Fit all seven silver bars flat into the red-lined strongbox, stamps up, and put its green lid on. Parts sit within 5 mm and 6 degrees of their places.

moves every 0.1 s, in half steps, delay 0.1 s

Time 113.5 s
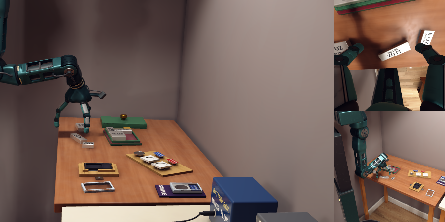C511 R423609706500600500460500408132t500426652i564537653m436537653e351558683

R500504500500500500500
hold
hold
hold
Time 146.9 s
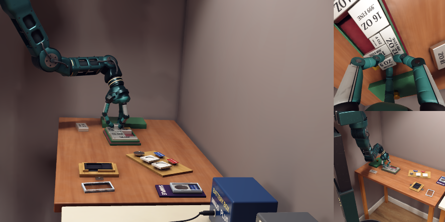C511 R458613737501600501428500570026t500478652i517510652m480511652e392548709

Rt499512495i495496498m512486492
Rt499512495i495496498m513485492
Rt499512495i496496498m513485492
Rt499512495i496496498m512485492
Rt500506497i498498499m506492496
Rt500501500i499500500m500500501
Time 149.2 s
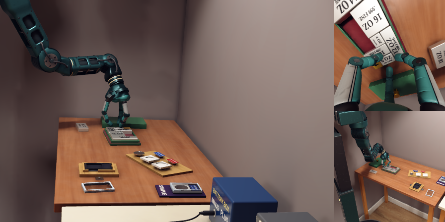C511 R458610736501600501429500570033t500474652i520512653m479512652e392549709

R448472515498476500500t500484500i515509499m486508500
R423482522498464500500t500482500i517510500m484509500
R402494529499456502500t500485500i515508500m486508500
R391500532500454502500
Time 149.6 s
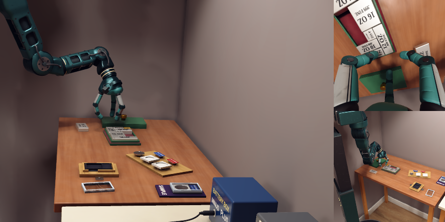C511 R448604739501600500418501557064t500459652i534520652m466520652e383553706

R396508531500456502500
R411518525500460502500t500498500
R437526518500470502500
R461528510500482500500
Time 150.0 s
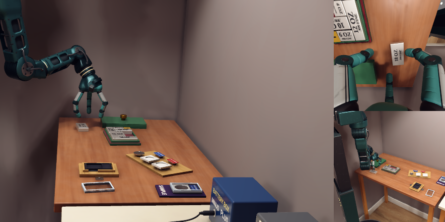C511 R427606745501600500404501529083t500450652i543525652m457525652e370557698

R483524504500490500500
R495516503
hold
R500502500
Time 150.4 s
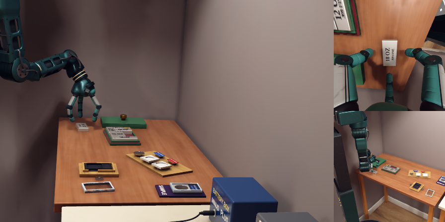C511 R421611747501600500402501519084t500449652i544525652m457525652e367558696

hold
hold
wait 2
R500504500
R500508500
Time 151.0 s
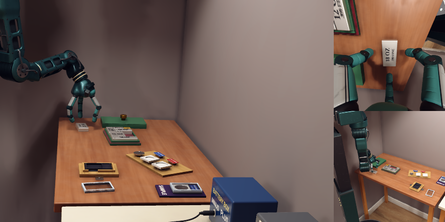C511 R421611747501600500402501520084t500449652i544525652m457525652e367558696

R500516498500502502500
R500524498
R500528498
R500526500
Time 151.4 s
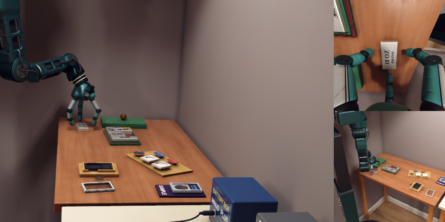C511 R421615746500600500402500520084t500449652i544525652m457525652e367558695

R500520500
R500512500
hold
hold
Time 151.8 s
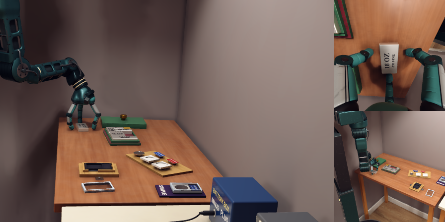C511 R421619746500600500402500520084t500449652i544525652m457525652e367558695

Rt500503500i498499500m502499500
Rt500505500i496498500m504498500
Rt500505500
Rt500505500i496498500m504498500
Rt500505500i496498500m504498500
Rt500505500i496498500m504498500
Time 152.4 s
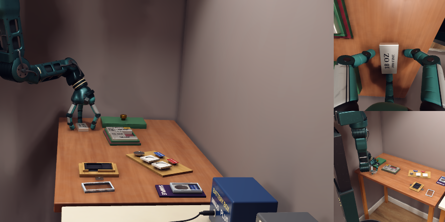C511 R421619746500600500402500520075t500455652i540523652m460523652e367558695

Rt500505500i496498500m499500500
Rt500505500i496498500
Rt500505500i496498500
Rt500505500i496498500
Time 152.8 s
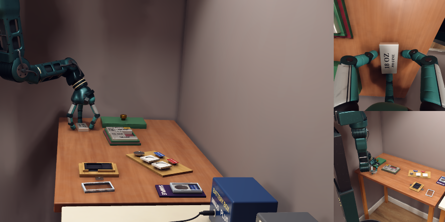C511 R421619746500600500402500520068t500461652i536521652m460523652e367558695

Rt500505500i496498500
Rt500505500i496498500
Rt500505500i496498500
Rt500501500i496498500
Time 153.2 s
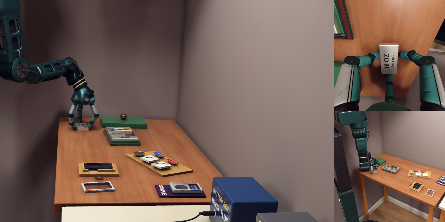C511 R421619746500600500402500520061t500467653i532518652m460523652e367558695

Rt500499500i496498500
Ri496498500
Ri496498500
Rt500502500i499499500m501499500
Rt500514495i485491493m517490496
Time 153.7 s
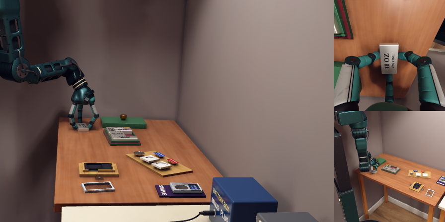C511 R421619746500600500402500520058t500466653i527515653m460523652e367558695

Rt500526489i471483484m532482488
Rt500533484i463478475m541477481
Rm537479482
Ri463478475m530483485
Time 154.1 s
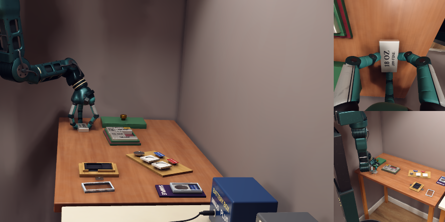C511 R421619746500600500402500520045t500470651i525515651m470517650e367558695

Rm526485487
Ri463478474
Ri464477474
R500494500i464477474
R500488500i464476474m526486487
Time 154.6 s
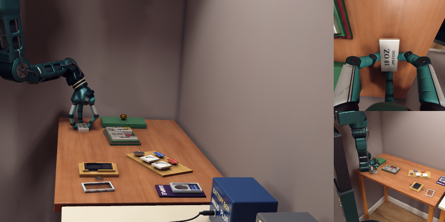C511 R421619746500600500402500520045t500470651i525515651m471517650e367558695

R502472500i464476474m526486487
R507456496i464476474
R522448490i465475474m526486487
R540444479500502500500i465475474m526486487
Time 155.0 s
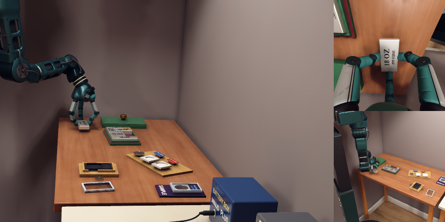C511 R422614746500600500402500520045t500470652i525514651m471517650e367558695

R568452466t501531484i465474474m526486487
R589464454500502498500t501531484i465474474m526486488
R606478446500502498500t501531484i465474474m526487488
R615490442498504499500t501531484i465474473m525487488
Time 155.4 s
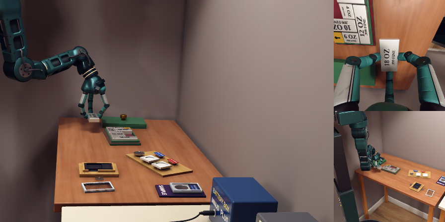C511 R435605740500600501402500522045t500470651i525514651m471517650e372557697

R617496441t501531484i465473473m525487488
R612500444500502498500t501531484i465473473m525487489
R597506450500502498500t501531484i465473473m524488489
R578514459500504498500t501531484i465472472m524488489
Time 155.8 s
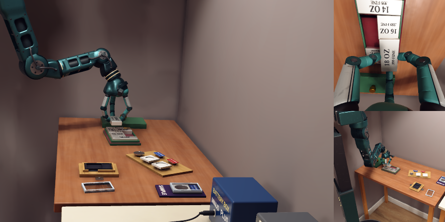C511 R459605728499600500403499523045t500470651i525514651m471517650e385554699

R551522474t501531484i465472472m524488490
R530524486t501532484i465472472m523488490
R509516496t501532483i464472471m523489490
R502508500t501532484i465472472m523489491
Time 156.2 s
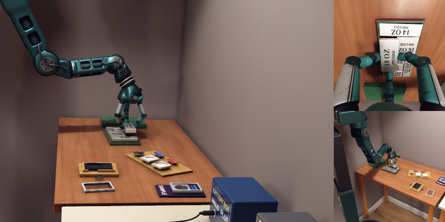C511 R471609722500600500403500525045t500470651i525514651m471517650e393550699

Rt501532484i466472473m522489491
R498498500t501532484i466472473m522489491
Rt501532483i466471472m522489491
Rt501532483i466471472m522490491
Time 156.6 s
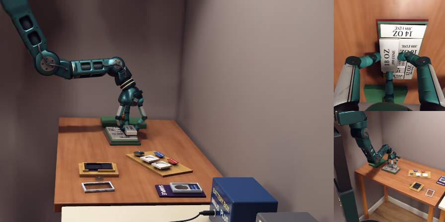C511 R471611721500600500403500525045t500470651i525514651m471517651e394550699

Rt501532483i466471472m521490491
Rt501531484i466471473m521490492
Rt501531484i467471473m521491492
Rt501531484i467471473m520491492
Rt501531484i466470473m520491493
Rt501531484i466470473m520491493
Rt501531484i467470473m519492493
Rt501531484i467470473m519492493
R500498502498500499500t501531484i467470473m519492493
R500502502t501531484i467470473m518492493
R499502502498500499500t502531484i467469473m518492494
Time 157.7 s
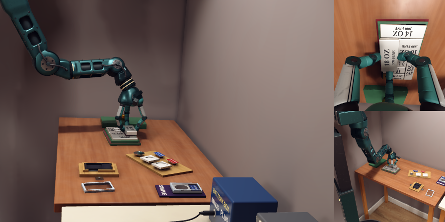C511 R471611722501600499403501525045t500470651i525514651m471517651e394550699

Rt502531484i468469473m518493494
Rt502531484i468469473m518493494
R500496500t502531484i468469473m518493494
Rt502531484i468469473m518493494
Rt502531484i468468473m517494494
R500498500t501531484i468468472m517494494
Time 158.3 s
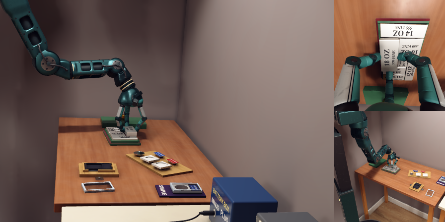C511 R471612722501600499403501525045t500470651i525514651m471517651e394550700

R500500500t501531484i469468472m517494494
Rt501531484i469468472m517494494
R498498500t501530485i470468474m517494495
R498498499t501530485i470468474m517494494
R496500499t501530485i470468474m517495495
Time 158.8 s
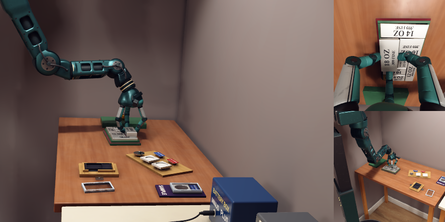C511 R472613722501600499403501525045t500470651i525514651m471517651e394550700

Rt501531484i470468473m517495494
Rt501531484i470468473m517495494
Rt501531484i470468473m517495494
Rt501530485i470468474m517495494
R500500500500500500500t501523490i473476481m513496496
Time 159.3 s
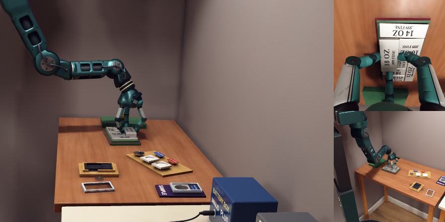C511 R471613722501600499403501525045t500470651i525514651m471517651e393550700

Rt500508497i491491496m505499499
Rt500499500i500500501m499500500
Rt500499500i501501500
Rt500499500i502501500m498501500
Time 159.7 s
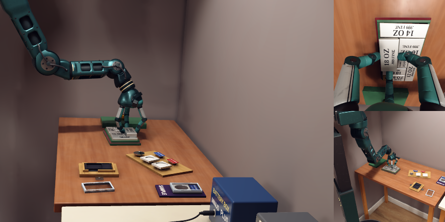C511 R471613722501600499403501525048t500468652i525515652m470517651e394550700

Rt500497500i504503500m497502500
Rm498501500
Rm500500501
Rt500499500i502501500m502499500
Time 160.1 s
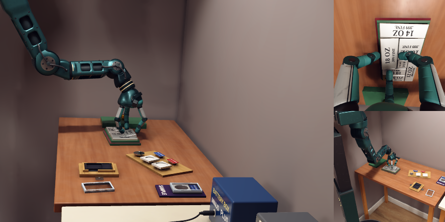C511 R471613722501600499403501525053t500466652i529517651m468518651e394550700

hold
Rm502499500
hold
hold
hold
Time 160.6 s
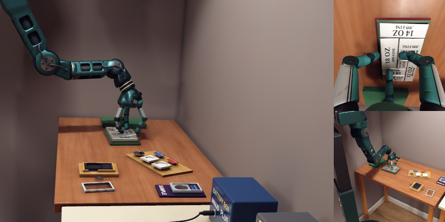C511 R471613722501600499403501525053t500465652i530517651m470517651e394550700

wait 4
R500502498499500504500
R500502498499500511500
R498502499498500509500
hold
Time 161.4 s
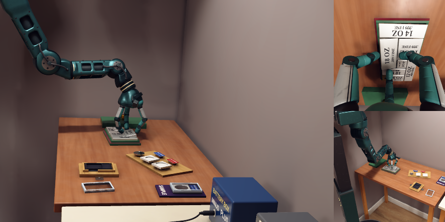C511 R471613722498600499403498525053t500465652i530517651m470517651e395549700

R496502499
R491502498
R491502496
R491502496
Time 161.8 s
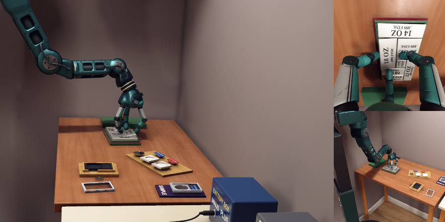C511 R470613722496600498403497525053t500465652i530517651m471517651e395549700

R491502496
R491502496
R491502498t500503499
hold
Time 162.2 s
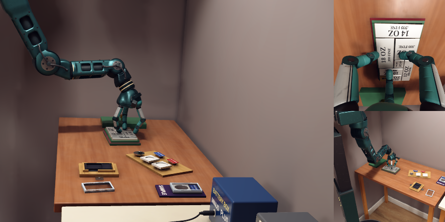C511 R469613721496600498403497525053t500464652i530517651m471517651e394550700

hold
hold
Rt500503499m499501500
Rm498501501
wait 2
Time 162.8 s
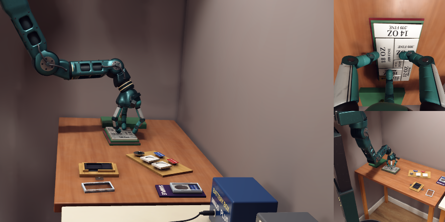C511 R468613721496600498403497525053t500464651i530517651m471517651e393550700

R498498499
R498490500t500503500
R499476502m498501501
R500464508500498500500t500498501i499500501m500500501
R498460525500490500500t500496501i497499501m503498501
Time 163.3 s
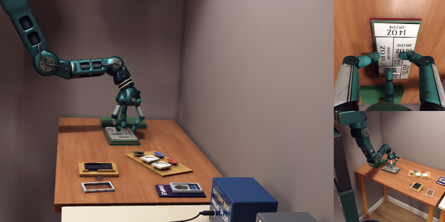C511 R468610721496600498403497525052t500467651i530517651m469518652e393550700

R495464547500480500500t500496501
R491476577502472500500i497498500m504498500
R489488602503466497500t500505499i496497498m505497498
R486496621503462497500t500516495i483490493m517490493
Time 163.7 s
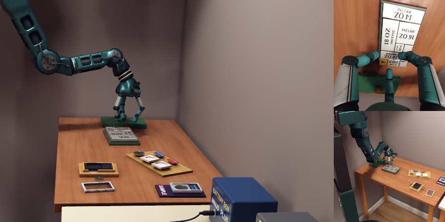C511 R466604733497600498401497510050t500463652i527516652m472516653e393550703

R483500628501462498500t500504500i500500501m501500500
R485498628503462497500i501501501m500500501
R486498623503462497500t500496503i508505504m492505504
R487500602504466499500t500500501
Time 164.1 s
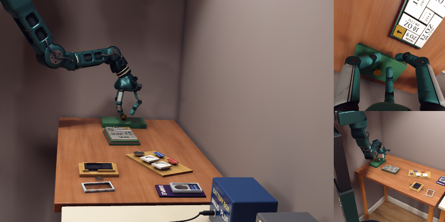C511 R463604759499600499402499482039t500469652i523513651m477513651e395545713

R491500577502472500500
R495500547502482500500
R498498523502490500500
hold
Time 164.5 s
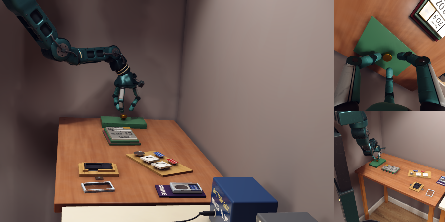C511 R461604774500600499406500465043t500470653i526515653m474515653e398540722

hold
hold
hold
hold
R500504502
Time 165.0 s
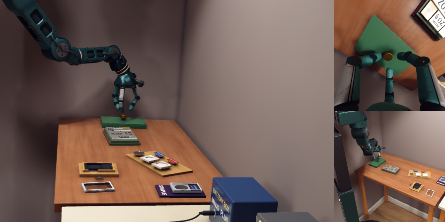C511 R461604774500600500407500464043t500470652i526515653m474515653e398540722

R499510504
R500518506
R500526506500502498500
R501532504
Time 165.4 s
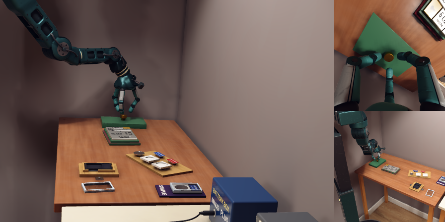C511 R461606775500600500407500464043t500470652i526515653m474515653e398539723

R500532500
R500522500
R500512498
R500504500
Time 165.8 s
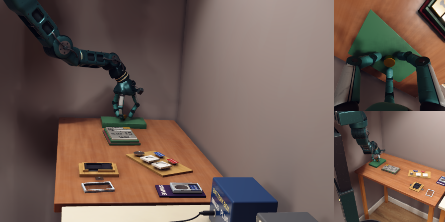C511 R461612776500600500406500465043t500470652i526515653m474515653e399537724

hold
hold
Rt500503500i497498500m503498500
Rt500505500i495497500m505497500
Rt500505500
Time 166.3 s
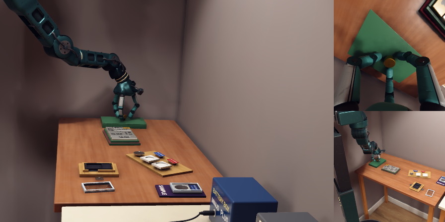C511 R461612776501600500406500465041t500471652i525514653m475514653e399537724

Rt500505500i495497500m505497500
Rt500505500i495497500m505497500
Rt500505500i495497500m505497500
Rt500505500i495497500m505497500
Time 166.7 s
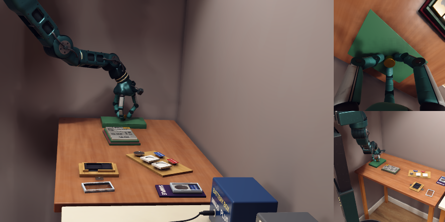C511 R461612776501600500406500465027t500478652i519511653m481511653e399537724

Rt500505500i499499499m505497499
Rt500503498i494496497m506497497
Rt500509496i486492493m513493493
Rt500510495i484491492m515492492
Rt500510495
hold
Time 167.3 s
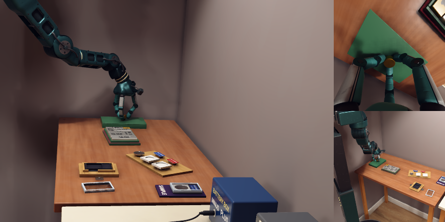C511 R461612776500600500406500465022t500481652i517510653m484509653e399537724

hold
R500494500
R500486500
R500470500t500511495i485491492m514492492
R501454496502502500500t500512495i483490491m516491491
R502444485502514500500t500514494i481489489m518490489
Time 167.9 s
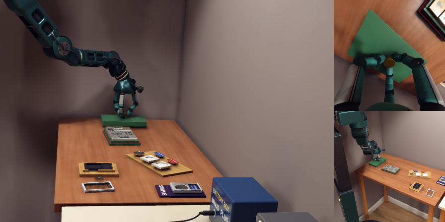C511 R461609776500600500406500465022t500481652i517510653m484509653e399538724

R503446470500532500500t500514493m519489488
R505458447500556500500m519489489
R507472424500576502500
R511486404499588502500
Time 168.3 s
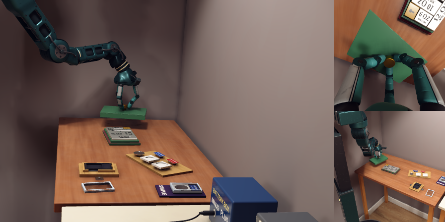C511 R462599767501600501400501493022t500481652i517510653m484509652e397541721

R512492396498592500500
R511498390498592500500
R511500392498592500500
R512502404498588500500
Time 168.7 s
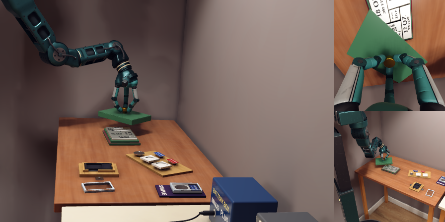C511 R465598746500600501417500556022t500481652i517510653m484509652e397543715

R510506419498580500500
R506514445498558500500
R504518466498536500500
R500516485500518500500i481488488
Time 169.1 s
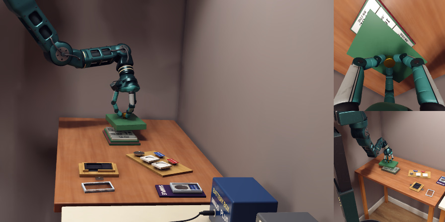C511 R467601731500600500454500589022t500481652i517510653m484509652e402542712

R499508496500506500500
hold
hold
hold
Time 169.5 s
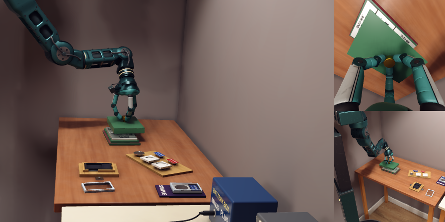C511 R467603730500600500459500591021t500481652i517510652m484509652e403542711

hold
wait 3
R499498494
R497500488
R492500477
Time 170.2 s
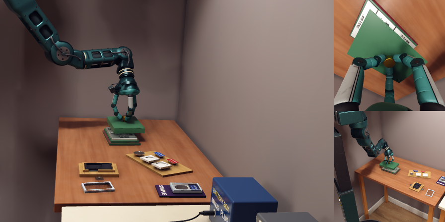C511 R467603730500600500458500591021t500481652i517510652m484509652e403542711

R490500468
R491502463
R491504465500500502500
R494504475
